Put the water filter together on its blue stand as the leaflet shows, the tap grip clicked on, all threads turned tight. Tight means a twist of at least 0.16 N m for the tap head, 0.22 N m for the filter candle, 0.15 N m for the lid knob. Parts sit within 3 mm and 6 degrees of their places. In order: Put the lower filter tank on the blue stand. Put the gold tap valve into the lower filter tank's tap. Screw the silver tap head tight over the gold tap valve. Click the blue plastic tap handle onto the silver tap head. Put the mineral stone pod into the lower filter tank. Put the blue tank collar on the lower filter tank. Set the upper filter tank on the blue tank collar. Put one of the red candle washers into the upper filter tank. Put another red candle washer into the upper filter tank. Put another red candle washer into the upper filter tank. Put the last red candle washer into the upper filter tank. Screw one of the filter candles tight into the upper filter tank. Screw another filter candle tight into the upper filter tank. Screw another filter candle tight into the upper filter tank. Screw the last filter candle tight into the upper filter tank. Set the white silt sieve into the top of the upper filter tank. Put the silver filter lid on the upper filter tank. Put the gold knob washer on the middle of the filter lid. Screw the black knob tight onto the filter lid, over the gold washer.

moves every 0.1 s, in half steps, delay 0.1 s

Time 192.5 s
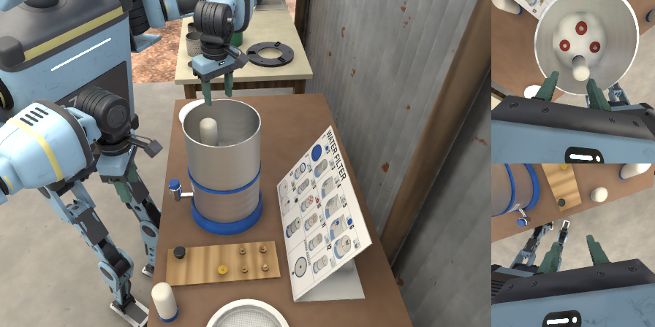C544 R434653390500600500497500400050e385598331 L480642460500600500421499439055e497597535

L564480501500436498500
L560482502500440500500
L556482504500446500500
L544486503500458500500
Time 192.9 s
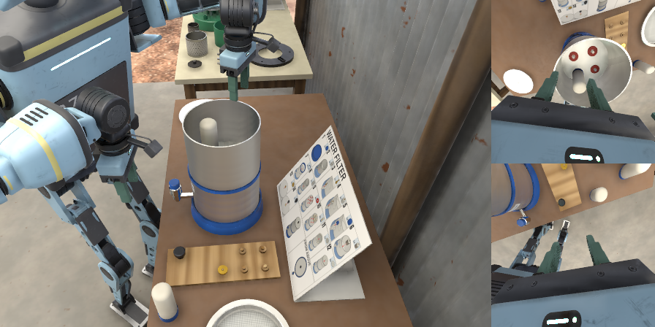C544 R434653390500600500497500400050e385598331 L495637461500600500462499407055e497595538

L530492502500470498500
L514496501500486498500
L504498500500496500500
hold
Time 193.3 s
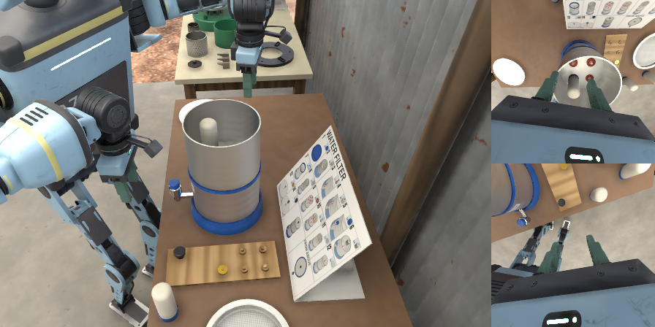C544 R434653390500600500497500400050e385598331 L501635461500600500480500402055e496594538

hold
B501500501
B504497510
B510493526
B516489544
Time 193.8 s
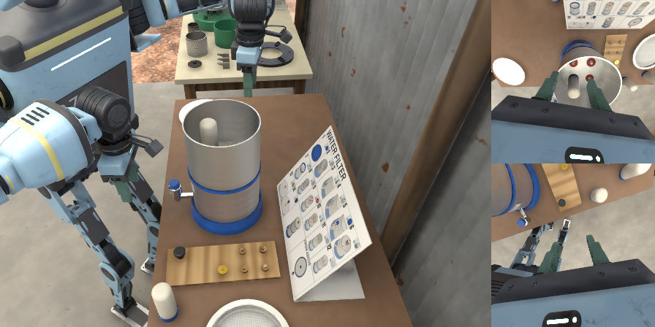C544 R435653390500600500498500400050e387598330 L501635462500600499481499402055e496594538

B521487556
B524485562
B523485561
B520487555
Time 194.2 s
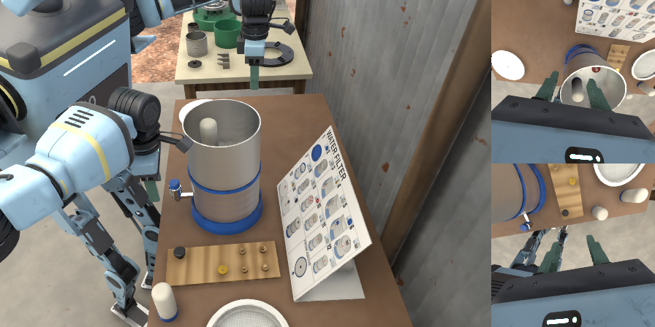C544 R451653391500600500513500401050e412598324 L505635472500600500497500400055e488594547

B516490543
B509494526
hold
hold
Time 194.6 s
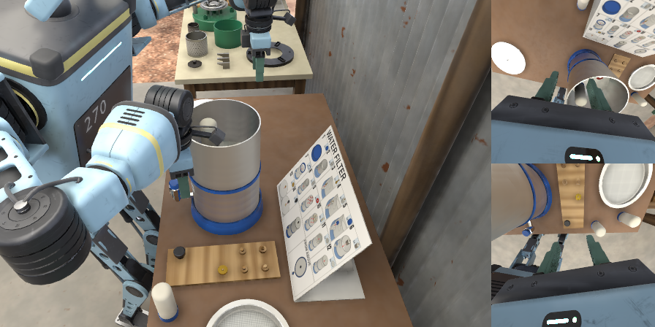C544 R465653393500600500526500404050e435598322 L507635481500600500510500401055e480594553

hold
hold
hold
hold
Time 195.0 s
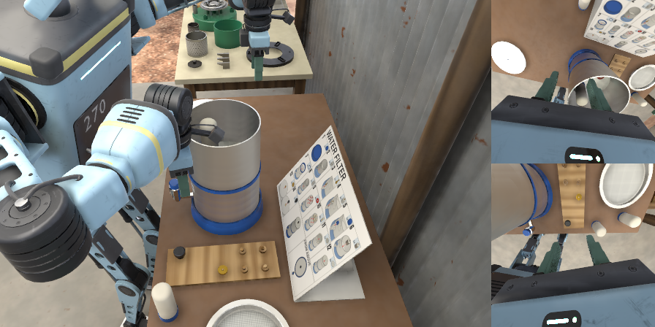C544 R464653394500600500526500404050e434598322 L506635481500600499510499401055e479594553

hold
hold
R499514480500494500500
R499528458500486500518
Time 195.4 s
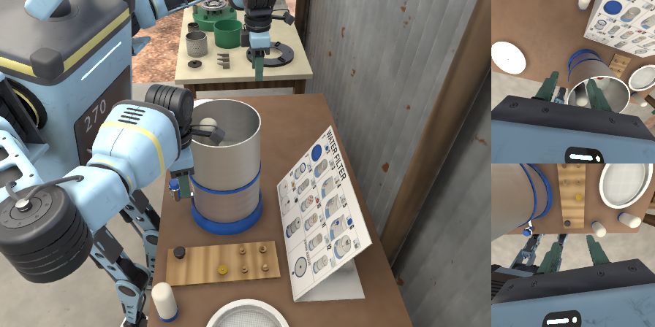C544 R464653394500600500526500404050e434598322 L506635481500600500510500401055e479594553

R497542434500478500500
R496552418500472500500
R496560408500470500500
R497562406500470498500
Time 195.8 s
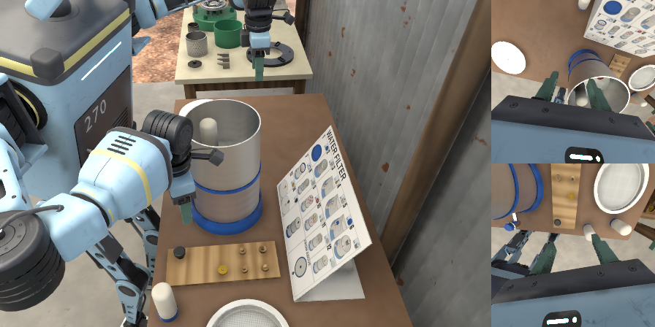C544 R463662380500600500541500409068e424603314 L506635481500600500510500401055e479594553

R497562404500468498500e425520465
R497562406500468500500e432514473
R497560406500468500500e438514478
R497560404500468498500
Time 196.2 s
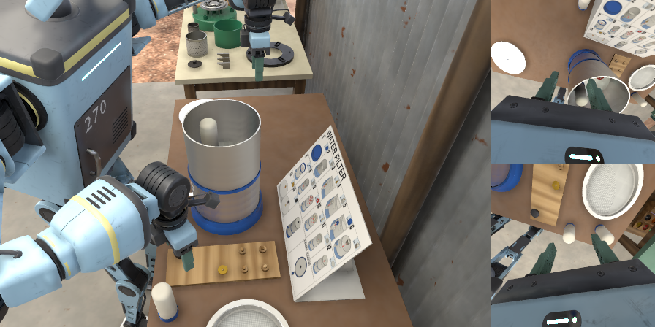C544 R463676359500600500561500421068e408608307 L506635481500600500510500401055e479594553

R495562406500470498500
R498558410500470498500
R496556418498472500500
R497550430498476500500
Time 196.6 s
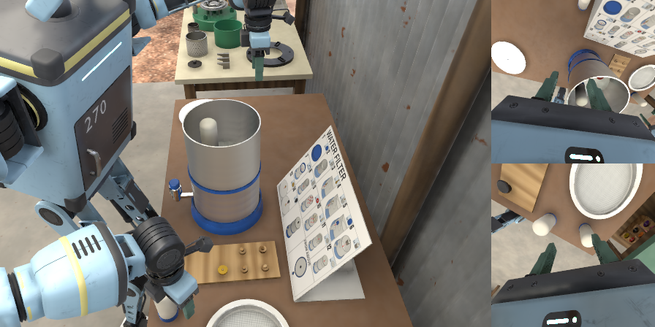C544 R462689339500600501578500437068e397612304 L506635481500600499510499401055e480595553

R500546448500482500500
R499542464500488498500
R498536478500494498500
R499526488500496500500
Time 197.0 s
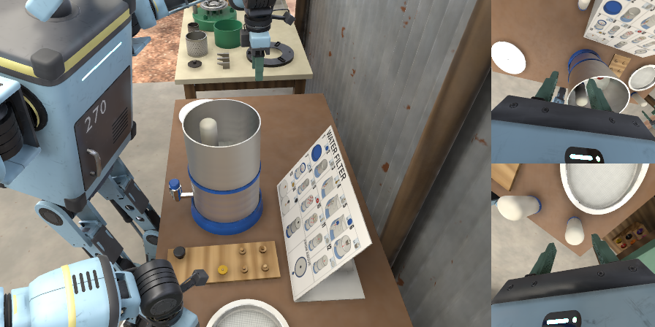C544 R461699327500600500586500449068e394614303 L506635481500600500510500401055e480595553

R500514494
hold
hold
hold
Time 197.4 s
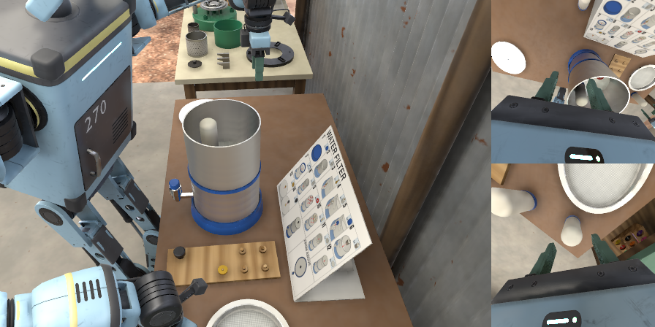C544 R461703325500600500587500450068e395615304 L506635481500600500510500401055e480595553

hold
R498522500
R494544500e512508503
R494554500
R500552498
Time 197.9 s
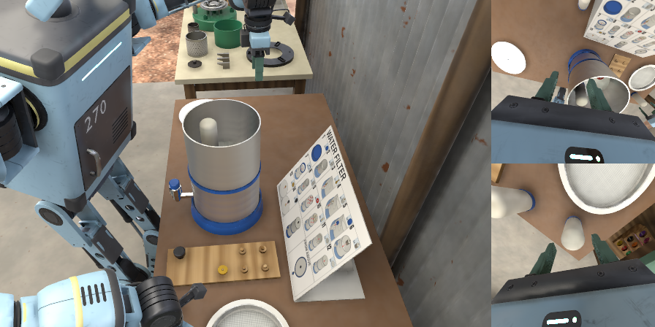C544 R460709325500600500587500450068e396617304 L506635481500600500510500401055e480595553

R498546500
R498532500
R500516500
hold
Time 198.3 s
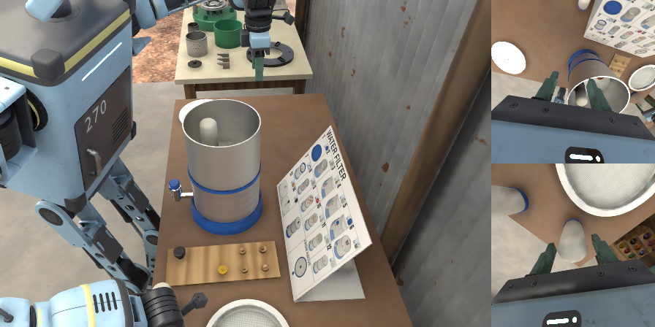C544 R460717325500600500587500450068e399620305 L506635481500600500510500401055e480595553

hold
R500498500500500500460
R500500500500500500460
R500500500500500500460
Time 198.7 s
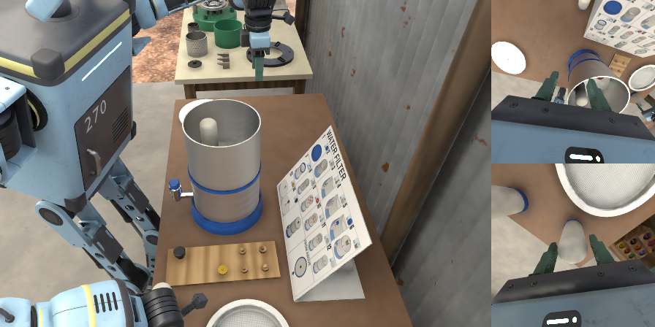C544 R460718325500600500587500450053e399620305 L506635481500600500510500401055e480595553

R500500500500500500460
R500500500500500500490
R500500500500500500490
R500500500500500500490
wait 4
R500474502
R502446504
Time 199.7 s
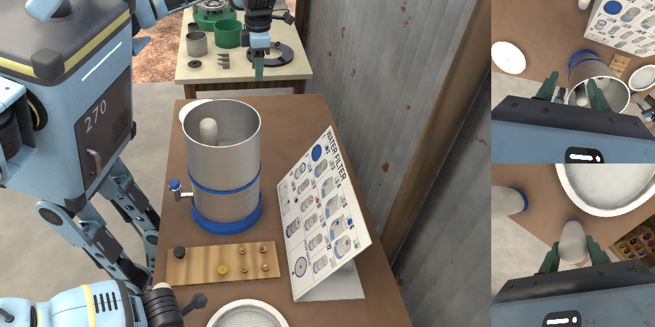C544 R460718325500600500587500450047e399620305 L506635481500600500510500401055e480595553

R505416518
R503400536500502500500
R506398558500504500500
R509406576500504502500e518472501
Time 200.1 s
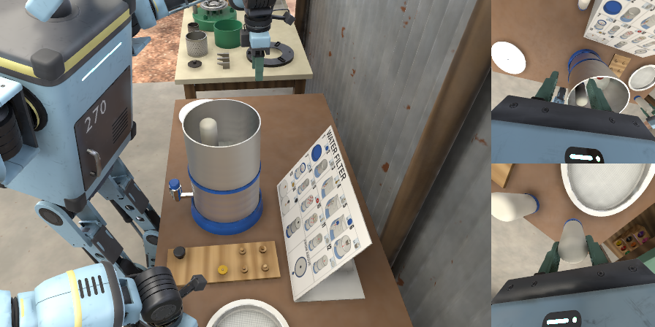C544 R461705327500600500587500450047e395615304 L506635481500600500510500401055e480595553

R510410584500504502500e532472506
R510410586500504500500
R510414588500504500500
R508418592500504502500
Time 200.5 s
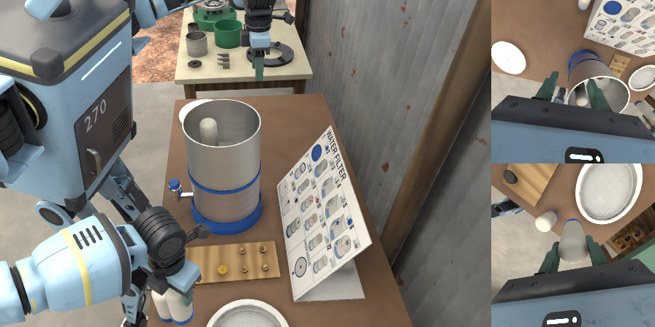C544 R463681346501600500585499447047e400609304 L506635481500600500510500401055e479594553

R510418591500506500500
R512420591500506500500e568464527
R511420593e572458533
R511418593502504500500e573458541
